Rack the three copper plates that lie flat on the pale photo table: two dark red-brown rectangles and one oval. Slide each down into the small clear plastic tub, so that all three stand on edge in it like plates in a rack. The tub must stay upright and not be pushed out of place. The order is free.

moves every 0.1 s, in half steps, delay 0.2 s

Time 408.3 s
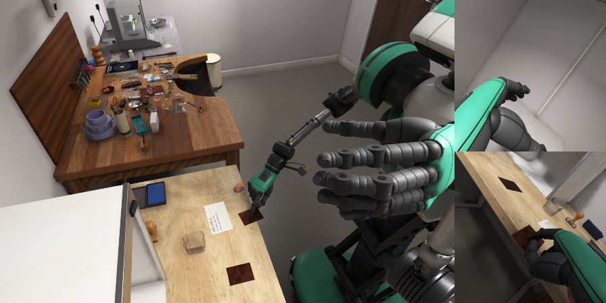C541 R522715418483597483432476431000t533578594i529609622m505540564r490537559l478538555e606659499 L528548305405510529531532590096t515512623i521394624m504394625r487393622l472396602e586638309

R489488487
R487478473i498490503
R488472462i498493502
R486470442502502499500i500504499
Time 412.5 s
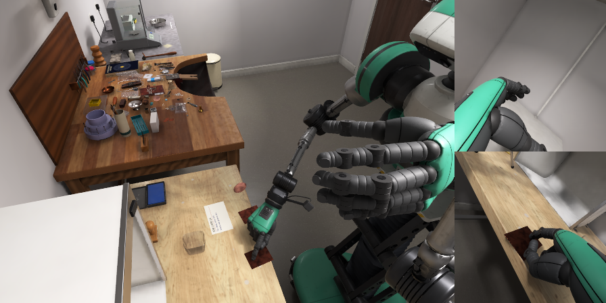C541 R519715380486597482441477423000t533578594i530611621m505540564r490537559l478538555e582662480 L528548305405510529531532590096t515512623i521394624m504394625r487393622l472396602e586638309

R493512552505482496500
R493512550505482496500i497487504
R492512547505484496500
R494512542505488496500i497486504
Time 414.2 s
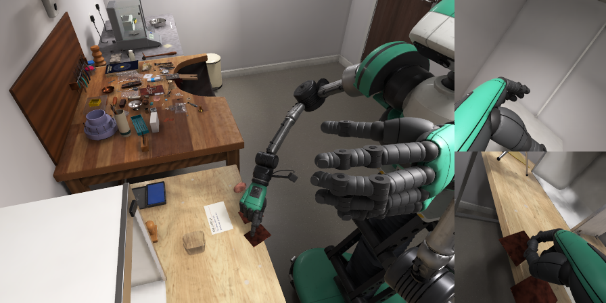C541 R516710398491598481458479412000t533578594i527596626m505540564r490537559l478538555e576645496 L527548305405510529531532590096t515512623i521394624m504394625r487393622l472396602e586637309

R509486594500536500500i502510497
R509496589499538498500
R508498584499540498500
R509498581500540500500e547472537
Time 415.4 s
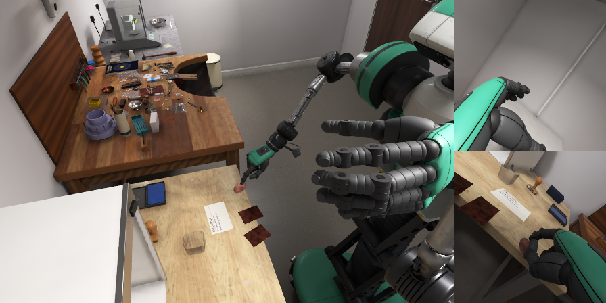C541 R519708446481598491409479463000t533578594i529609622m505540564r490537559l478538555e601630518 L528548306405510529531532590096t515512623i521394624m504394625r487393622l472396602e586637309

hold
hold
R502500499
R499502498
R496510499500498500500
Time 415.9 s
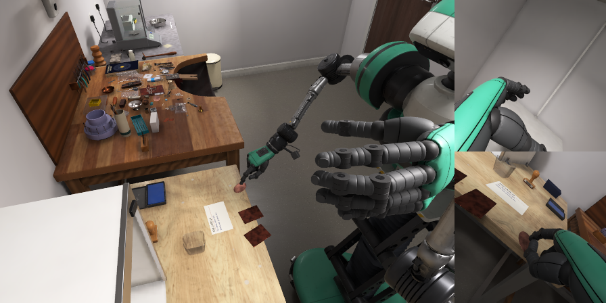C541 R519710446481598492409479464000t533578594i529609622m505540564r490537559l478538555e601632517 L528548305405510529531532590096t515512623i521394624m504394625r487393622l472396602e586637309

R492518501500496500500
R494520500502496499500
R497518499
R500516500
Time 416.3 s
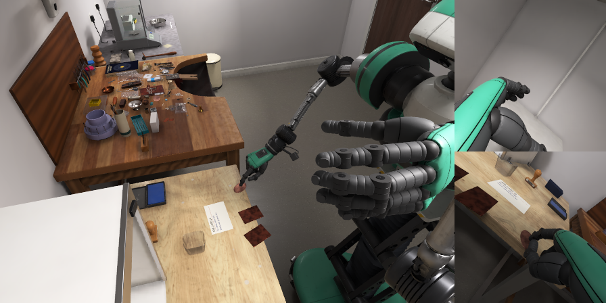C541 R518713446481598492410479462000t533578594i529609622m505540564r490537559l478538555e601634516 L528548305405510529531532590096t515512623i521394624m504394625r487393622l472396602e586637309

R503512501
R503510501
hold
Ri499496502
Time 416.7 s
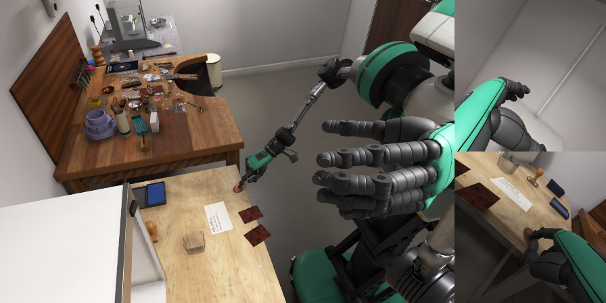C541 R518715446480598492410478462000t533578594i529613620m505540564r490537559l478538555e601636515 L528548305405510529531532590096t515512623i521394624m504394625r487393622l472396602e586637309

Ri499495502
hold
R504508499501504497500i500494502
R506510498501506497500i500494502
R510510497501510497500i500493503
R511508494501516496500
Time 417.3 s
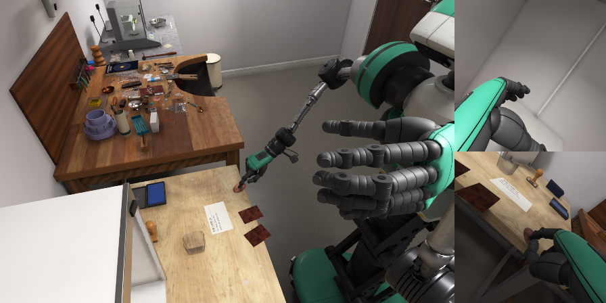C541 R518715446479597491410478463000t533578594i529612620m505540564r490537559l478538555e602637515 L528548305405510529531532590096t515512623i521394624m504394625r487393622l472396602e586638309

R514508491503520495500i500492503
R516508491503522495500i500491503
R518508490503522497500e512528486
R517508493501520497500i499489504
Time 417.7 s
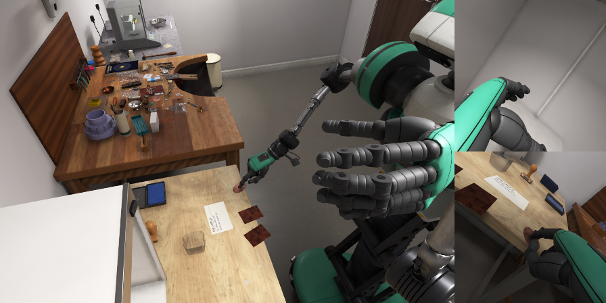C541 R519715444479597494406478473000t533578594i529614620m505540564r490537559l478538555e606642513 L528548305405510529531532590096t515512623i521394624m504394625r487393622l472396602e586638309

R513508494501514496500i499489504
R508508498503510495500i499489504
R506508500503506495500i499489504
Ri498489504
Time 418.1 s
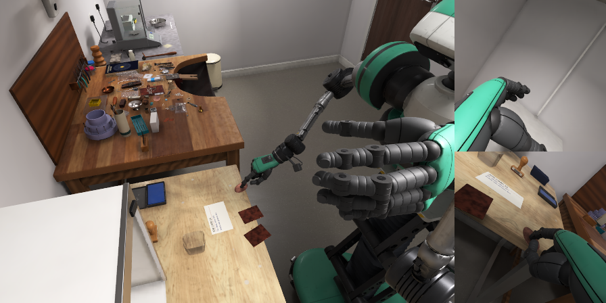C541 R521715442478597496404477486000t533578594i529612621m505540564r490537559l478538555e608646511 L528548305405510529531532590096t515512623i521394624m504394625r487393622l472396602e586637309

Ri498488504
hold
hold
R507510502
R509512503i498487504
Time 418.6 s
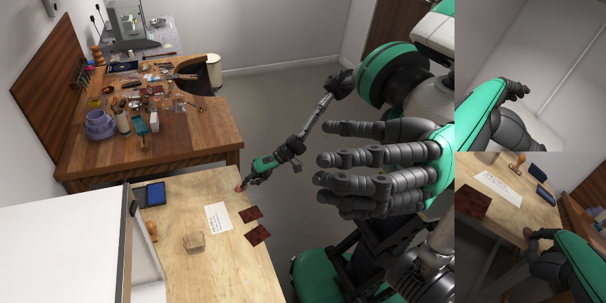C541 R522715442478597496404477487000t533578594i529612621m505540564r490537559l478538555e608647511 L528548305405510529531532590096t515512623i521394624m504394625r487393622l472396602e586638309

hold
hold
Ri498487503
R503512503
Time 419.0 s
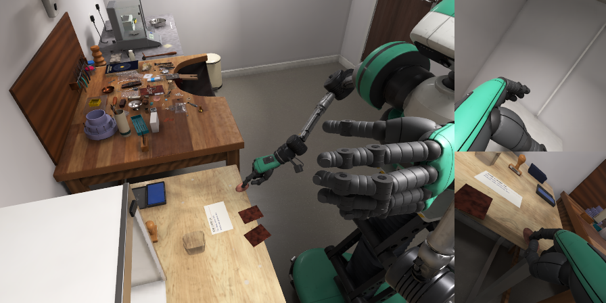C541 R522715442477597496404477487000t533578594i529610621m505540564r490537559l478538555e608646511 L528548305405510529531532590096t515512623i521394624m504394625r487393622l472396602e586638309

R501510504
R492500501i499487504
R481486500
R483468499i499489503
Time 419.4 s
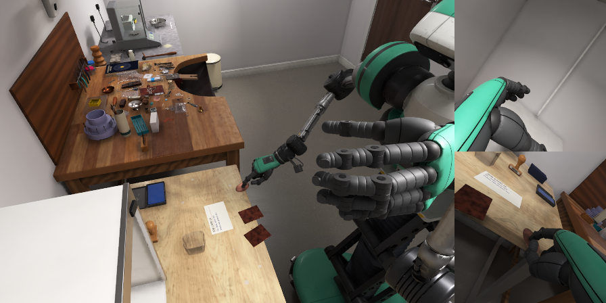C541 R522714442477597496404477487000t533578594i528607622m505540564r490537559l478538555e608646511 L528548305405510529531532590096t515512623i521394624m504394625r487393622l472396602e586638309

R492452501i499493502
R498446501i500506499
R500454500i501510497
R502474499i501510497
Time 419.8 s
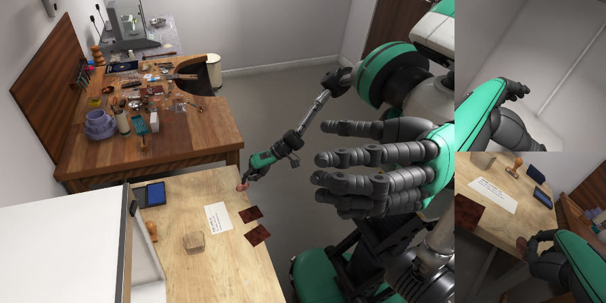C541 R519706442479598497403479487000t533578594i527598625m505540564r490537559l478538555e604642513 L527548306405510529531532590096t515512623i521394624m504394625r487393622l472396602e586637309

R500488500i501507498
hold
hold
hold
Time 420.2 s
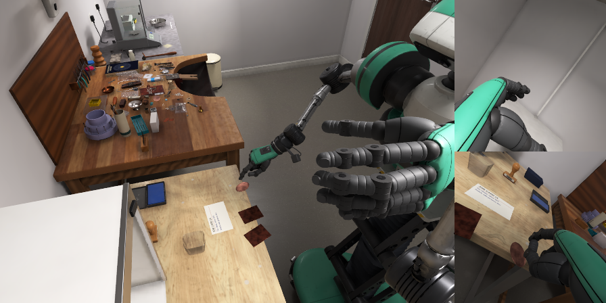C541 R520702442480598497403479487000t533578594i529610622m505540564r490537559l478538555e604640514 L528548305405510529531532590096t515512623i521394624m504394625r487393622l472396602e586637309

Rt499494508i499500500m500499504
Rt497472524i498498501m500499522r500501501
Rt491443531i496497502m500526553r500500502l501500501
Rt487423520i496496503m501560555r500501505l501501503
Rt486440506i497497502m501558534
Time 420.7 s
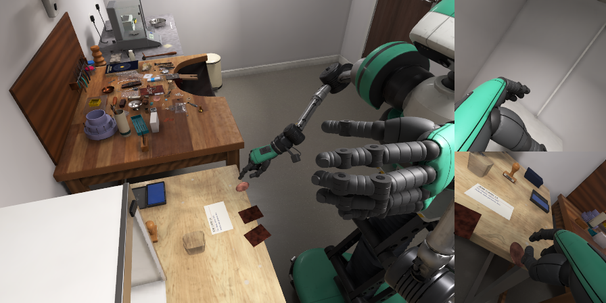C541 R520702442480598497403479487008t530551618i526608623m505540592r490538560l478538555e604640514 L528548305405510529531532590096t515512623i521394624m504394625r487393622l472396602e586637309

R500500500t490464496m501538507l501500502
Rm500518499l500500501
Rt498494498r500501501l500500501
Rm500505500
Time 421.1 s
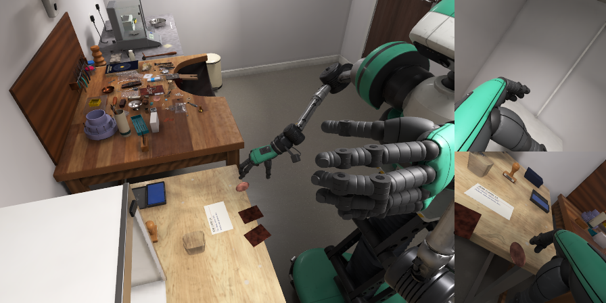C541 R519703442480598497403479487096t516490624i524606624m506601625r490539564l479538558e604640514 L528548305405510529531532590096t515512623i521394624m504394625r487393622l472396602e586637309

Rr500501501l501501501
Rr500501501
R501500496t500508501i500497501m500497500r500501501
R504498478497494505500t500513501i500492501m500491500
R506494454495486510500t500516501i500489501m500488500r500500501
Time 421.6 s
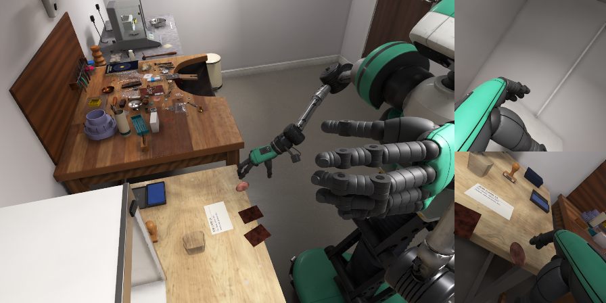C541 R520703442479598497403479486096t515493624i523603625m506604625r490540565l479539559e604641513 L528548306405510529531532590096t515512623i521394624m504394625r487393622l472396602e586637309

R511492427493478517500t500513500i500489500m500488500
R513490410491472519500t500513500i500490499m500488500
R515488401490468522500t500514500i500490500m500488500e503542470
R516490398490468522500t500514500i500489500m500488500e500542466
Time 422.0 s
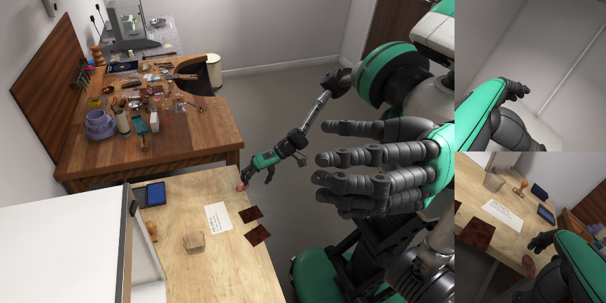C541 R521701429471595490408469475067t515508624i523590625m506590625r490540566l479539559e605647509 L528548306405510529531532590096t515512623i521394624m504394625r487393622l472396602e586637309

R514492399490470522500t500511500i500488500m500488500e501544464
R515492401488470521500t500508500i500488500m500488500
R515494403488468521500t500501500i500489500m500493500
R515504409488470523500t500502500i500495500m500495500
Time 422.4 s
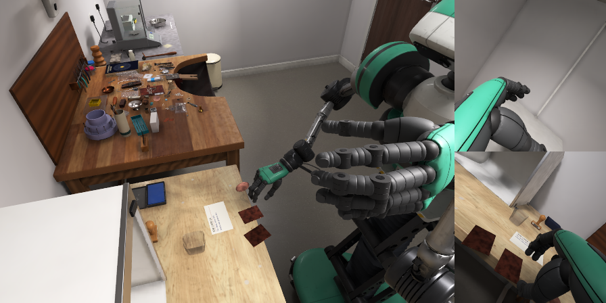C541 R523699407460589476422454458037t515523624i523575625m506574625r490540566l479539559e605656502 L528548305405510529531532590096t515512623i521394624m504394625r487393622l472396602e586637309

R518524429488476523500
R518544452489482518500t501515496i499494498m500492497r500501498l500500498
R514558479492490513500t500501500i500498500m500499500r500501500l500500501
R506560494494496508500t501510498i500493499m500494499r500500499l500500499
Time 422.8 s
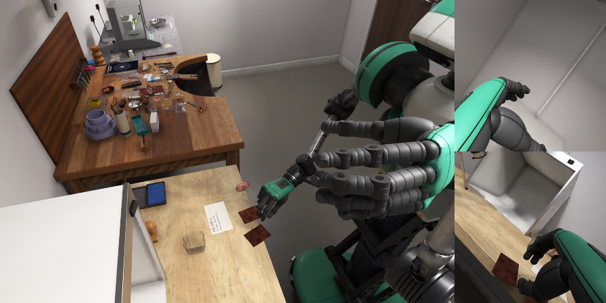C541 R526704391453579461440438450020t516531623i523567625m506566624r490541565l479539558e610666492 L528548305405510529531532590096t515512623i521394624m504394625r487393622l472396602e586637309

R496546493t499494502i501502501m500502502r500500501l500500501
R483522485498500501500m500502501
R478506484r500500501
R483504486t500497500
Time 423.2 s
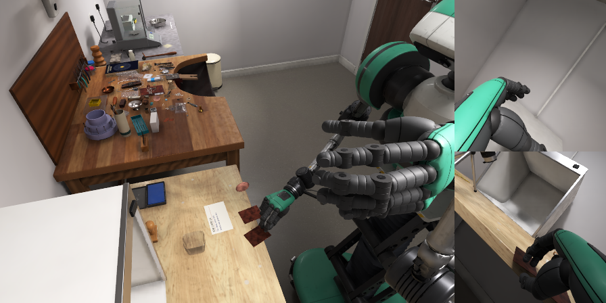C541 R524712389451577459442436450025t515527624i524568625m506568625r490541566l479539559e618671482 L528548305405510529531532590096t515512623i521394624m504394625r487393622l472396602e586637309

hold
hold
hold
hold
